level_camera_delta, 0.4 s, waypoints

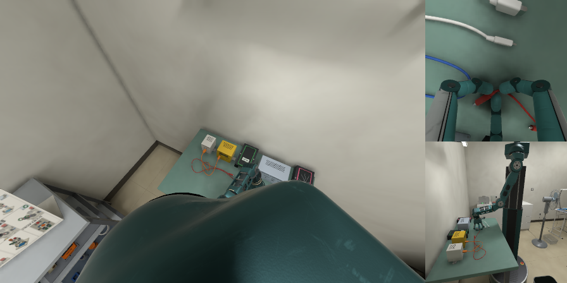R 219 898 214, -13 99 -9, -88 -7 46, 13, tips 0 -15 136, 13 8 136, -13 7 135. Base. Head -38 57. Camera 896, 0 84 54, 100 0 0

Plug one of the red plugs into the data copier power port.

R499502499500500500493t500502499i496497498m503498499 B500500500
